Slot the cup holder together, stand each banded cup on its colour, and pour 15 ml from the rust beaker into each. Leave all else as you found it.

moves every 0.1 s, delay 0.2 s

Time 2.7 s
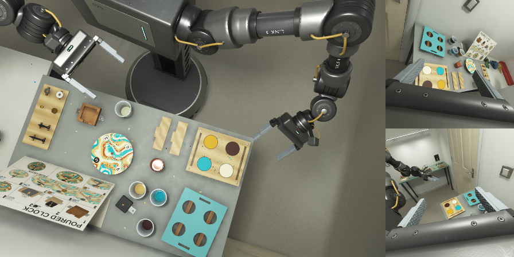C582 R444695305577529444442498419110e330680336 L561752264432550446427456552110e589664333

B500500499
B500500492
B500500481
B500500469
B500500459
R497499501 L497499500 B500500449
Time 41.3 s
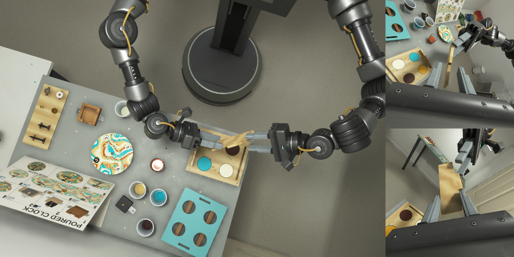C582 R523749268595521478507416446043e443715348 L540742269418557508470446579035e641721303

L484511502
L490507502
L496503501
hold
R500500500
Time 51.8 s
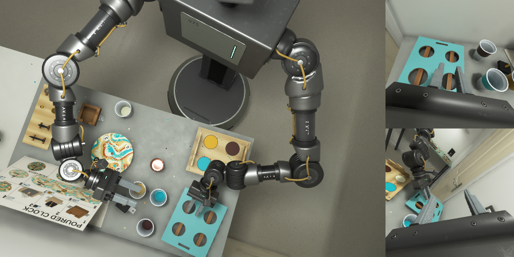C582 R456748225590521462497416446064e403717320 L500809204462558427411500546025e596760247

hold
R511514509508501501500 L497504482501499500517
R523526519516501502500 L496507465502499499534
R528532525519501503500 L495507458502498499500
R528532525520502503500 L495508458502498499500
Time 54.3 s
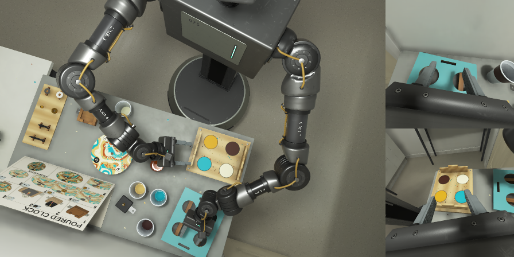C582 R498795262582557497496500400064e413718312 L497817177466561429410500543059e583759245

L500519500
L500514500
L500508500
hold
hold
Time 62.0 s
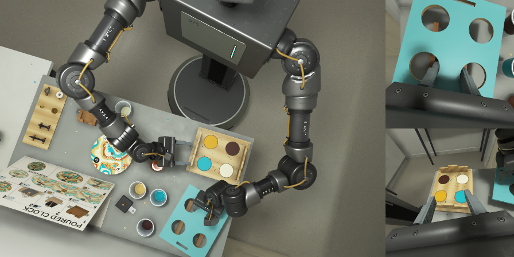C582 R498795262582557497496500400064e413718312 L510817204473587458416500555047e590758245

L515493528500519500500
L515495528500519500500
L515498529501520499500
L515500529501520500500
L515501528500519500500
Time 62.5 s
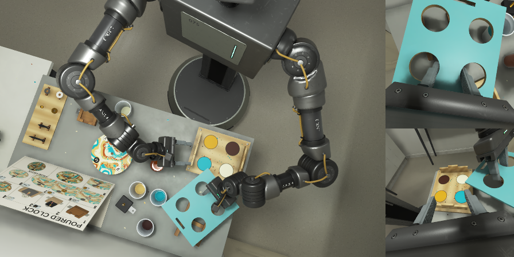C582 R498795262582557497496500400064e413718312 L519813220459587471443501582047e609755248

L516502528500519500500
L516502529500519500500
L516503529500519500500
L516503528500519500500
L516503528500519500500
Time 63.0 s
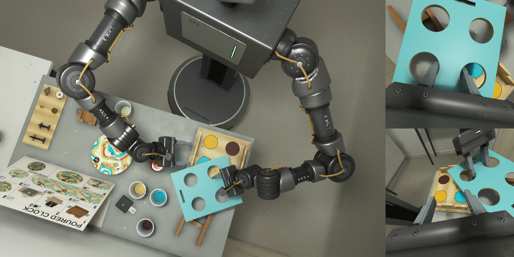C582 R498795262582557497496500400064e413718312 L526813233453587486472501596047e619753252

L516503528500519500500
L517503528501519500500
L517502528501519500500
L516502527500518500500
L514505524500516500500
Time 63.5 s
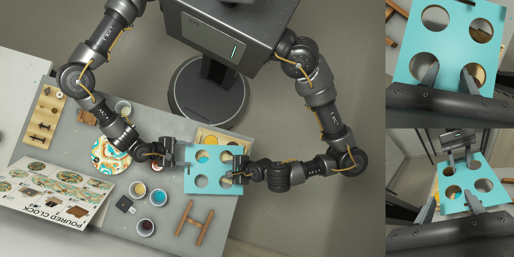C582 R498795262582557497496500400064e413718312 L534815248451587503507501600047e628751256

L509513516500510500500
L504519506
L501514501
L499505499500500500500
hold
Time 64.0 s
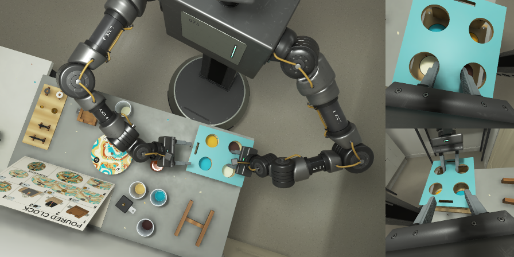C582 R498795262582557497496500400064e413718312 L540821258453587514529501596047e632751259

hold
hold
hold
L500502500
L500504500
L500504501501500500500
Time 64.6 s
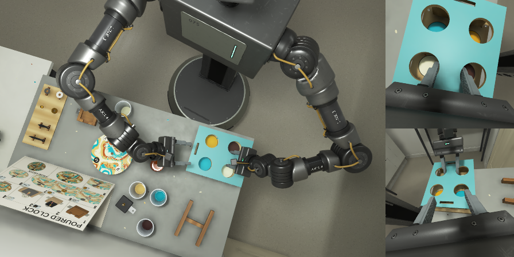C582 R498795262582557497496500400064e413718312 L540822258453587514529501596047e631752259

L500503501
L500502500
L500503500
L500504500
L500506500
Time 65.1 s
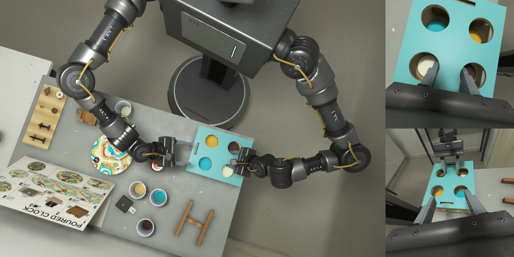C582 R498795262582557497496500400064e413718312 L540824258454587514529500596047e631753259

L500506500
L500505500
L500505500
L500505500
hold
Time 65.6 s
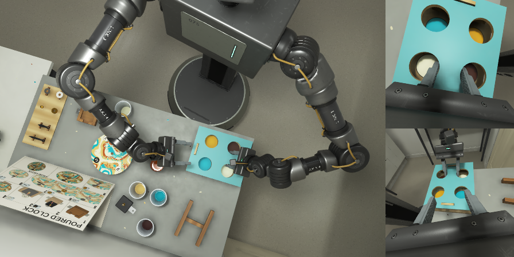C582 R498795262582557497496500400064e413718312 L540826258454588514529500596047e631754260

hold
L501504500
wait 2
L501502500
L501501500500501500511
L501500500
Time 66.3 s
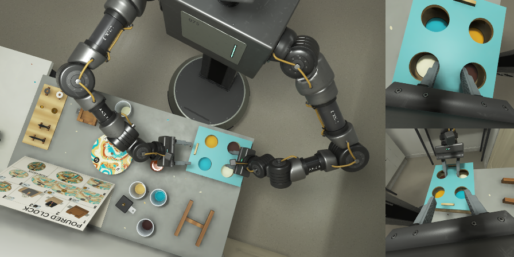C582 R498795262582557497496500400064e413718312 L540826258454587514529500596047e631754260

hold
L500500500500500500500
L500497501
L500483501
L497470499500500501503
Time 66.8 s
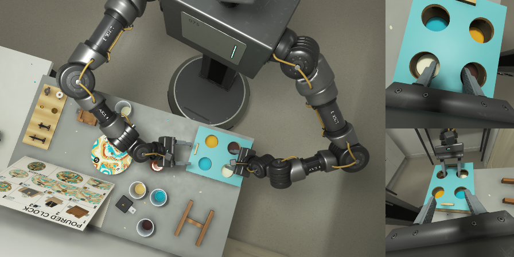C582 R498795262582557497496500400064e413718312 L540826258454588514529500596058e631754260

L486468493500497503500
L473475486500494505506
L461484480500491508500
L455491475500489510506
L453495474500488510500
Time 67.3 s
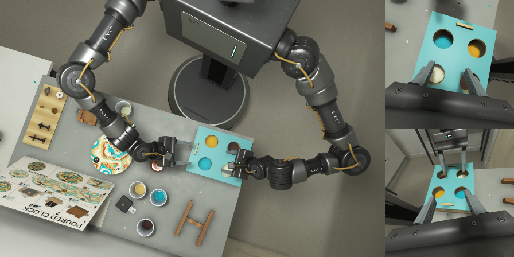C582 R498795262582557497496500400064e413718312 L530813252447584510522502598067e627752256

L452495474500488510506
L452495474500487511500
L452495473500487511505
L452495473500488510500
L452495473499488511500
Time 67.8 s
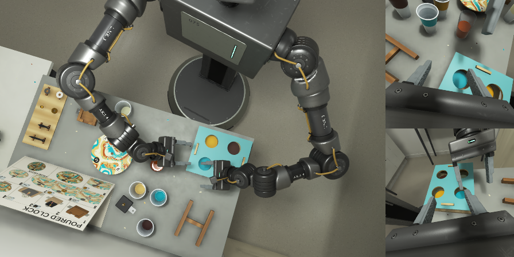C582 R498795262582557497496500400064e413717312 L505810239432573497499503600084e613761254

L452495473499487511500
L453495474500487510500
L453494473500487510500
L457495474499488510500
L473497484
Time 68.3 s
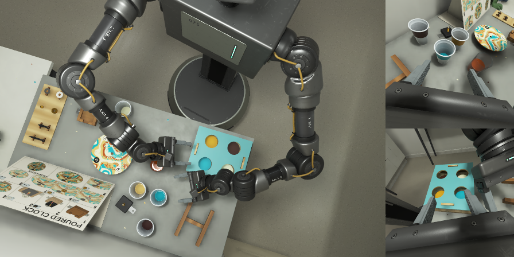C582 R498795262582557497496500400064e413717312 L483808226422561483479501598084e599769254

L490499494499497503500
hold
hold
hold
R488493501 L492517498
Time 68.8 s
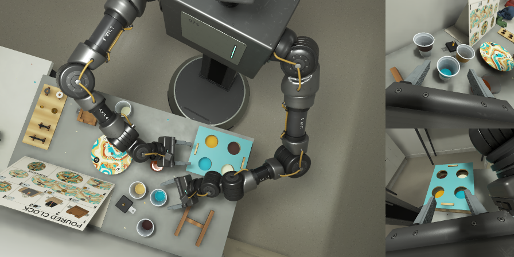C582 R498795262582557497496500400064e413718312 L473807220420554475471500596084e590773255

R476486501 L485532497500500500497
R469482501 L483536497
R471483502 L485531497
R483489501 L487523497500500499497
R496496501 L490516497
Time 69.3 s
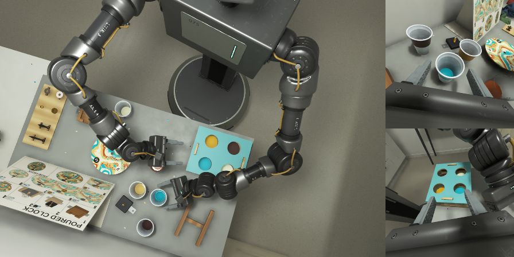C582 R488789262582557497496500400064e408713315 L468819219419554476471500596081e584777257

L495508498500500500497
L499503499
R500500500 L500500500500500500497
hold
L500499500500500500497
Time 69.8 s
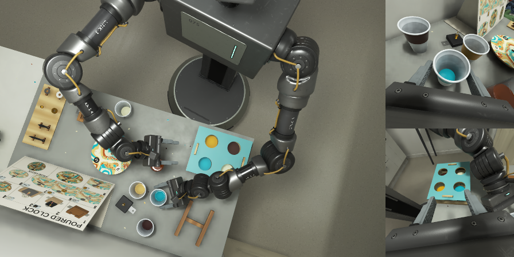C582 R486787262582557497496500400064e405711317 L464825218420555476471500596072e578778259

hold
L500500500500499500497
L500500500
L500500500500500500497
hold
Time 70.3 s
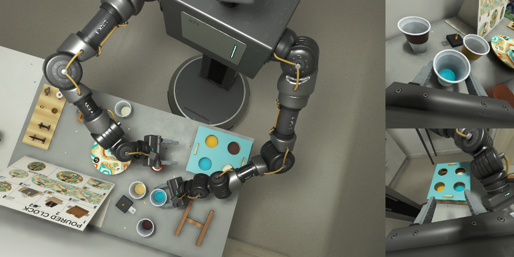C582 R486787262582557497496500400064e405711317 L464825218420555475470500596066e578778259

L500500500500500500497
hold
L500500501500500500497
hold
hold
hold
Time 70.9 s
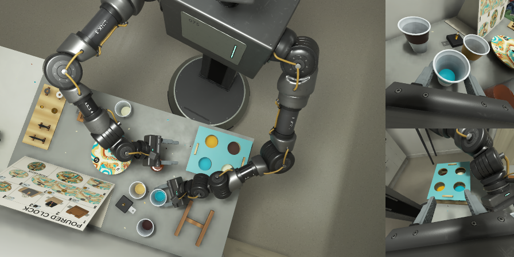C582 R486787262582557497496500400064e405711317 L464825218420555476471500596060e578778259

hold
hold
hold
L501500500500500500497
R499500500
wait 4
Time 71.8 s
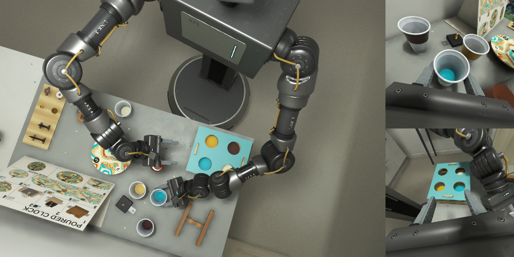C582 R485787262582557497496500400064e405711317 L464825218420554476471500596058e578778259

hold
L500483500
L503468502500501500500
L519467511500504500500
L535477523500507500500
R501499501 L546481528500508500500
L547481528500509500500
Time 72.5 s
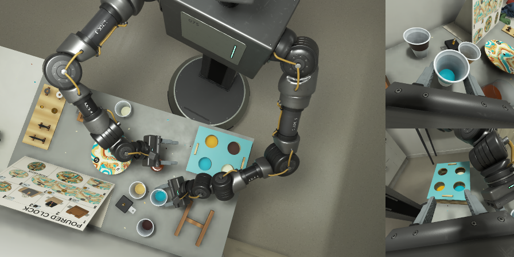C582 R485787262582557497496500400064e405711317 L469814221419555478474500597058e588774256

L548481527500509500500
L546482527500509500500
L546483529501509501500
L546484531501510501500
L544487536500511500500
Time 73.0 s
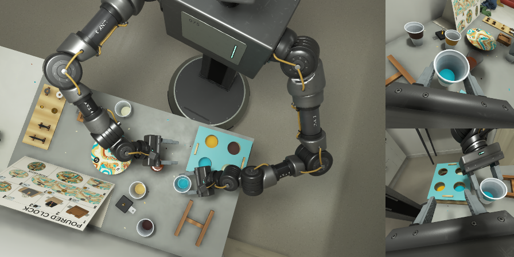C582 R485787262582557497496500400064e405711317 L492805234417555489487501599058e610768257

L539492538500512500500
L525507529500509500500
L512519517501506500500
L503517508
L500507503
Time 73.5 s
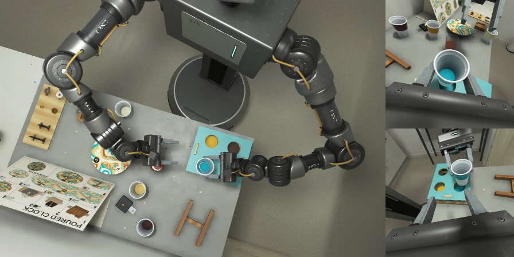C582 R486787262582557497496500400064e405711317 L512802252416555504505500600058e631760264

hold
hold
hold
L500500500
L500502499
